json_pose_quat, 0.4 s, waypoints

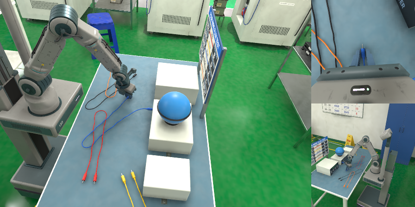R 459 198 15, 11 29 -95, 94 -35 0, 17. Base. Camera 714 -714 904, -7 71 -71, 98 18 7
{"arm": {"position": [0.459, 0.198, 0.015], "rotation": [0.090, -0.813, -0.561, -0.128], "gripper": 0.017}, "base": [0.000, 0.000, 0.000]}

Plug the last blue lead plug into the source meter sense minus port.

{"arm": {"position": [0.459, 0.198, 0.025], "rotation": [0.089, -0.814, -0.560, -0.128], "gripper": 0.000}}
